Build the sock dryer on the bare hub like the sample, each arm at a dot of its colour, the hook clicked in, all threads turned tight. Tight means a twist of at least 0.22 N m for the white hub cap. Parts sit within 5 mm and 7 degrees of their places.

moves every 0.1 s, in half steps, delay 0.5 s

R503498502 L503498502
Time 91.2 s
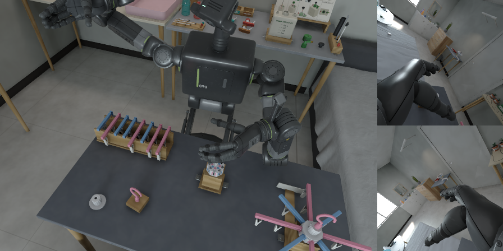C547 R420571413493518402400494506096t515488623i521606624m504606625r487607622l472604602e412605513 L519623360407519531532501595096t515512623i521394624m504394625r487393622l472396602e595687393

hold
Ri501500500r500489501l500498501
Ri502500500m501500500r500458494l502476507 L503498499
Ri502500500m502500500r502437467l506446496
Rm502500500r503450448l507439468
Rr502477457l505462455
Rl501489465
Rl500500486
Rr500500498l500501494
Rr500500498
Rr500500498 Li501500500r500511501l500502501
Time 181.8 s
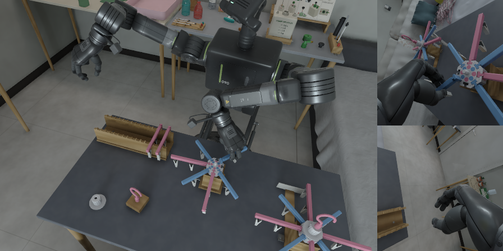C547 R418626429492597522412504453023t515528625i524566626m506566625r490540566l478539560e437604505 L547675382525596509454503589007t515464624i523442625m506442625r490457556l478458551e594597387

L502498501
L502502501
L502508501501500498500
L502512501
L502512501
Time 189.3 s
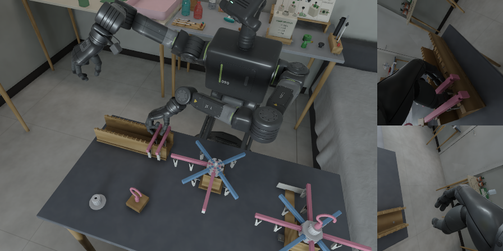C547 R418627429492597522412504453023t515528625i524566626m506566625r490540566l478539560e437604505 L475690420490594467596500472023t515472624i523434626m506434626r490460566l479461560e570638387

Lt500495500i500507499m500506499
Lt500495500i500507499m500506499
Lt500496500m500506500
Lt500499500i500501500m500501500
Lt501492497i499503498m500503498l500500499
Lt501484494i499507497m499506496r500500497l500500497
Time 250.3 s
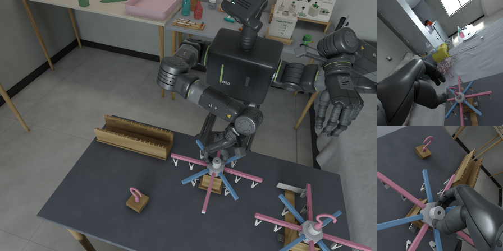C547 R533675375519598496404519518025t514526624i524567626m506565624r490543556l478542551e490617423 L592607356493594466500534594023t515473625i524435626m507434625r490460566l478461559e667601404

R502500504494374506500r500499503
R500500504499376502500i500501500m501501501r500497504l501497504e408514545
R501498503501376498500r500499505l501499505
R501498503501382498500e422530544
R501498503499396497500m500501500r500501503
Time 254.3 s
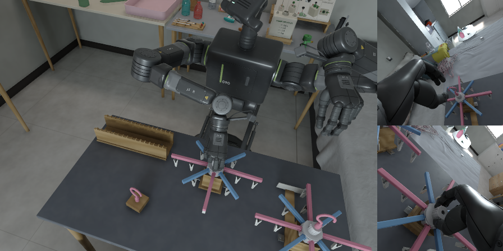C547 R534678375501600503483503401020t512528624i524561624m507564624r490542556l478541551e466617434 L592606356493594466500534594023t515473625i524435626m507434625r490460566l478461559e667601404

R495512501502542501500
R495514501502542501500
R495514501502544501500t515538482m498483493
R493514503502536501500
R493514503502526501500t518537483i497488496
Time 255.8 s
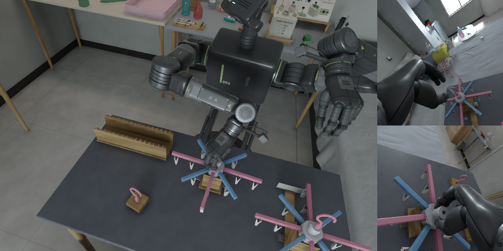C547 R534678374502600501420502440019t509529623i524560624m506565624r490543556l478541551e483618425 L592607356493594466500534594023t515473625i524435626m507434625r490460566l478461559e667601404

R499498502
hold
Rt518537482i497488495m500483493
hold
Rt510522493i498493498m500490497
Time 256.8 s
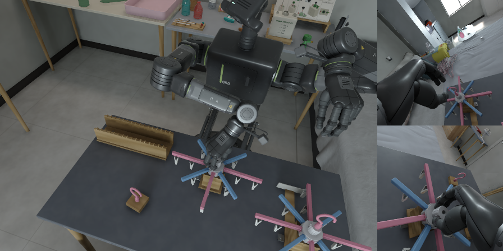C547 R534678374502600501418502443020t515529624i524560624m505566624r490543556l478541551e484618424 L592606356493594466500534594023t515473625i524435626m507434625r490460566l478461559e667601404

R499494502t501494499i500508500m500507500r500499502l500499502
Rt502494500i500508501m501505501r500500504l500498505
Rt503497501m501503501r500499505l500499504
Rt502500501m501499501r500499503
Ri500501500m500499500r500497504l501500502
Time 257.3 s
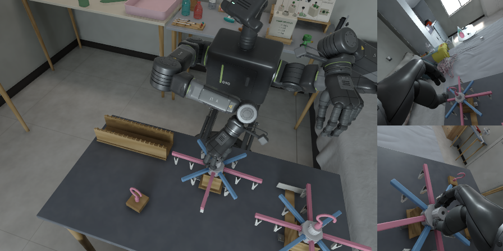C547 R534677374502600501417502444026t512525624i524563624m505568624r490543556l478541551e484618424 L592607356493594466500534594023t515473625i524435626m507434625r490460566l478461559e667601404

R498496503t500501500r500498504
R498478503t500501500l500500502
R496454502r500500502l500500502
R474430496497496498500
R445420490494490494500e450462533
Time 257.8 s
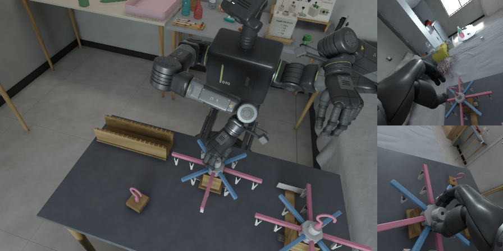C547 R534677374502600501417502444037t515520624i524571625m506572626r490542561l478540556e484618424 L592607356493594466500534594023t515473625i524435626m507434625r490460566l478461559e667601404

R406440481492484490500l500500501e411476551
R379472476490480489500e391504560
R362496470488478488500e383524570
R360502469487476487500l501499501e390530578
R360500469487476487500
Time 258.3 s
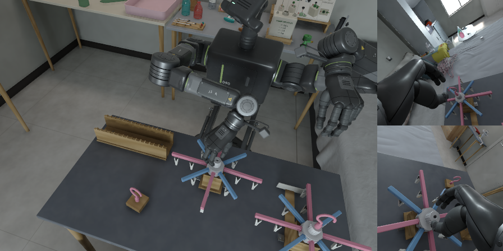C547 R531667373502600500418502443036t515521624i524572625m506572625r490540565l478540558e483614426 L592607356493594466500534594023t515473625i524435626m507434625r490460566l478461559e667601404

R360500469487476487500
R360502469486476489500
R360502469486476489500
R362504470487478487500e456538557
R369510470487478487500e469536544
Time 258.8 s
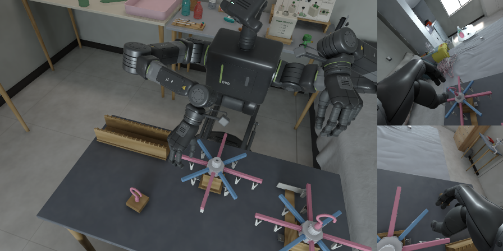C547 R501662366513599493430504429036t515521624i524572625m506572625r490540566l479539560e458615441 L592607356493594466500534594023t515473625i524435626m507434625r490460566l478461559e667601404

R393532475489482491500
R426556483491488495500
R462574493495494497500
R485576498
R499568502
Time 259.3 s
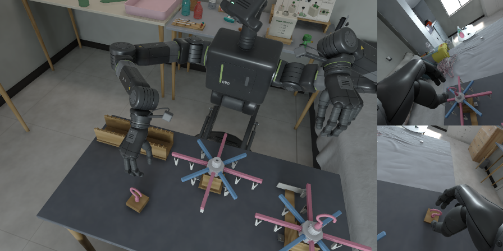C547 R468663358526596486445502416036t515521624i524572625m506572625r490540566l479539560e441625459 L592607356493594466500534594023t515473625i524435626m507434625r490460566l478461559e668601405

R501556503
R501532503
hold
hold
hold
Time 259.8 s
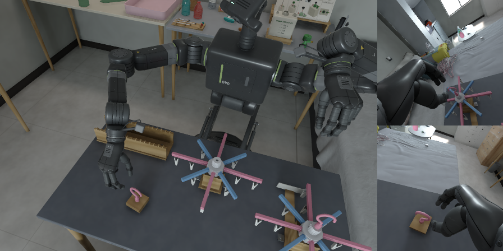C547 R454678355531594484452500412036t515521624i524572625m506572625r490540566l479539560e438635463 L592607356493594466500534594023t515473625i524435626m507434625r490460566l478461559e667601404

hold
R502498501
Re501492498
R503496502
R502496501
R502496501
hold
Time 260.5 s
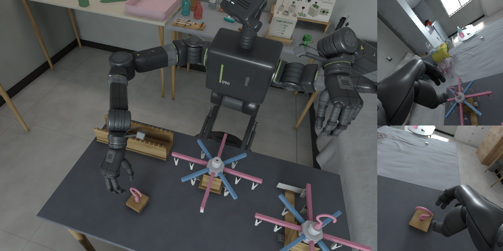C547 R454684355530594483452500412036t515521624i524572625m506572625r490540566l479539560e438638463 L592607356493594466500534594023t515473625i524435626m507434625r490460566l478461559e667601404

hold
R508514498
R515530495
R522550490
R525554489
R525554489
R521546492
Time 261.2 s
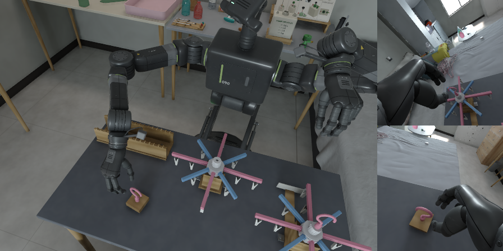C547 R455684355530594483452500412036t515521624i524572625m506572625r490540566l479539560e438637463 L592607356493594466500534594023t515473625i524435626m507434625r490460566l478461559e667601404

R518536494
R514528497
R508516498
hold
hold
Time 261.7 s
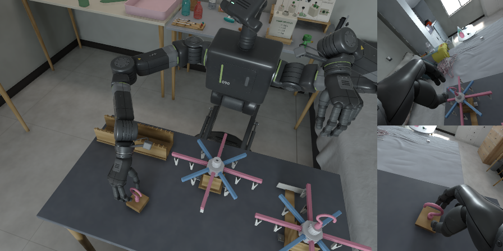C547 R460695352531594484452500412036t515521624i524572625m506572625r490540566l479539560e440642459 L592607356493594466500534594023t515473625i524435626m507434625r490460566l478461559e667601404

hold
Rt500505500i500495500m500495500
hold
Ri500495500m500495500
Rt500504500i500495500m500495500
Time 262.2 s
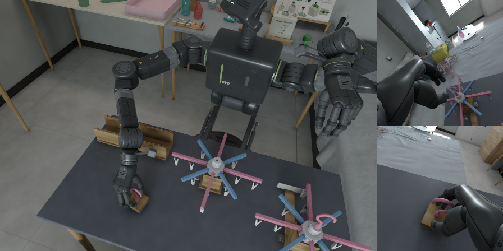C547 R462702351530594484452500412036t515521624i524572625m506572625r490540566l479539560e442646457 L592607356493594466500534594023t515473625i524435626m507434625r490460566l478461559e667601404

Rt500504500i500495500m500495500
Rt500504500i500495500m500495500
Rt500504500i500495500m500495500
Rt500504500i500495500m501495500
Rt500504500i500495500m501495500
Rt500504500i500495500m500495500
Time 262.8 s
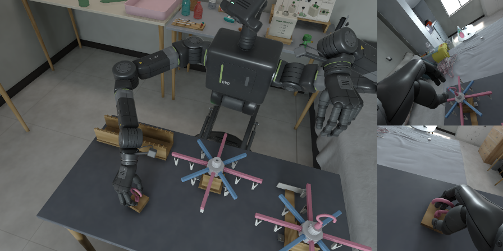C547 R462701351530594483452500412023t515527624i524565625m506565625r490540566l479539560e442646457 L592607356493594466500534594023t515473625i524435626m507434625r490460566l478461559e667601404

Rt500499500i500495500m499500500
Rt500502499i500497499m500498499
Rt501513496i498495498m500494497r500501499l500500499
Rt502523492i497492496m499489495r500500497l500500497
Rm499490495l501500497
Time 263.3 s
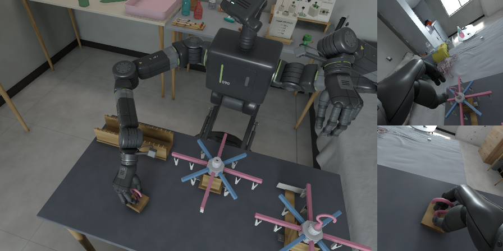C547 R462701351530594483452500412011t515532625i524557626m507558626r490540566l479539560e442646457 L592607356493594466500534594023t515473625i524435626m507434625r490460566l478461559e667601404

Rm499490495r500500497
R501486503i499491496r500500497l501501497
R499468502e498480499
R499438502r500500497l500500498
R501410503i498492497r500501497l500500498
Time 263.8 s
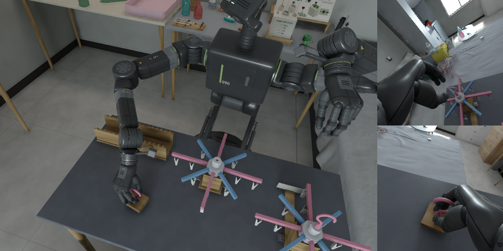C547 R462701351530594483452500412008t515534624i523555625m506557625r490540564l479539558e442646457 L592607356493594466500534594023t515473625i524435626m507434625r490460566l478461559e667601404

R503384502
R505374503m500489495r500501498l500501498e500444500
R518372509500498500500e502438501
R538380518502496501500
R564402529502494501500t501519494r499501499l500501499
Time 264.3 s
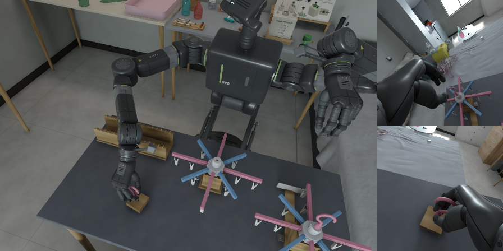C547 R462694351530594483452500412007t515534624i524554625m505557625r490540560l479539554e441642458 L592607356493594466500534594023t515473625i524435626m507434625r490460566l478461559e667601404

R591434539500492500500
R608466546500492500500t501520493i497491497l500501499
R615486549500492500500t501522491i497490496m499487493r500502499
R621494552501490498500t502525489i497488495m499485492e509484489
R621498552501490498500t502526489e512486484
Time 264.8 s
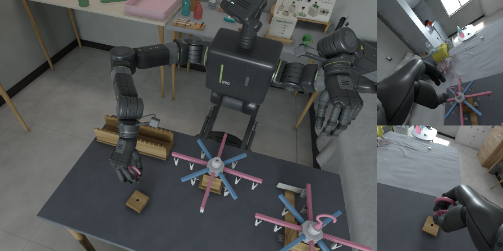C547 R467665353530594484453500412007t516534624i524555625m506557625r490541557l479540552e441629458 L592607356493594466500534594023t515473625i524435626m507434625r490460566l478461559e667601404

R619498551500490500500i497487494e519482476
R621498552500490500500m501485492
R617500550500490500500t501522491i498489495m501486493
R608502546501490498500t500518493i498491496m501488494
R583508536
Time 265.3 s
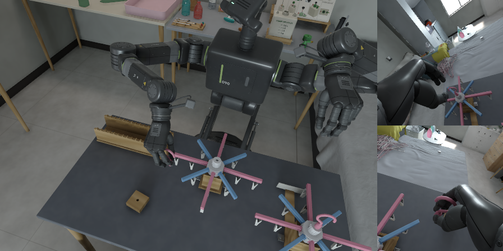C547 R495658364531594486460500408006t516536624i524555625m504557625r490543556l478542551e442624458 L592607356493594467500534594023t515473625i524435626m507434625r490460566l478461559e667601404

R551518524501496498500t500519493i498492497
R521520512i498492497
R504512505t500518493i498493497m499488494
hold
Rt500518494
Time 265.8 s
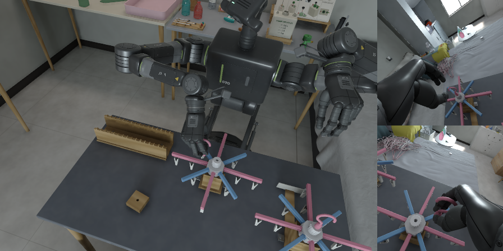C547 R522659375532594489467500406006t516535624i524554625m506558626r490543556l478542551e448620450 L592607356493594466500534594023t515473625i524435626m507434625r490460566l478461559e667601404

hold
R501498503
R506500501500498504500e509488494
R515502498498496511500
R525502494497494517500
